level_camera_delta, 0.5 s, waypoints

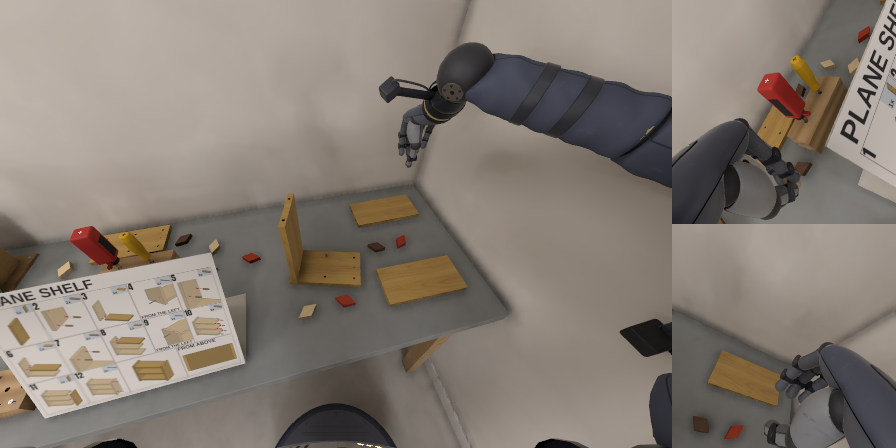R 164 300 496, 0 100 0, -3 0 100, 31, tips 15 23 124, 21 70 126, 4 70 125, -13 70 121, -28 72 110. L -720 453 232, 0 100 0, -37 0 -93, 0, tips 15 -38 124, 23 -49 125, 6 -54 125, -10 -41 63, -21 -39 57. Base. Head 0 47. Camera 672, 0 73 68, 100 0 0

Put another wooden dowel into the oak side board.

R500500500500500500501t501500500i500500500m500500500r500499500l500500500 L555436578499525500500t501497499i501497500m500501499r500500500l500500501 B500500500
